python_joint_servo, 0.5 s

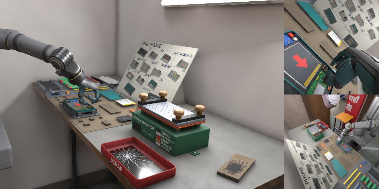R joints -74 54 -99 127 89 55 -65, 468 -16 32, 0 0 -100, 100 0 0, 8, tips 14 25 91, 15 54 92, 5 37 62. Torso joints 399. Base. Camera 98 -946 353, 53 80 -26, 84 -54 4
arm.servo_j([-1.300, 0.937, -1.735, 2.211, 1.561, 0.967, -1.141])
arm.gripper.move(0.008)
arm.move_thumb(0.014, 0.025, 0.091)
arm.move_index(0.015, 0.054, 0.092)
arm.move_middle(0.005, 0.037, 0.062)
torso.move(0.399)
base.move(0.000, 0.000, 0.000)

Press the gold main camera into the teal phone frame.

arm.servo_j([-1.339, 0.965, -1.740, 2.225, 1.563, 0.938, -1.057])
arm.gripper.move(0.000)
arm.move_thumb(0.014, 0.030, 0.091)
arm.move_index(0.016, 0.044, 0.092)
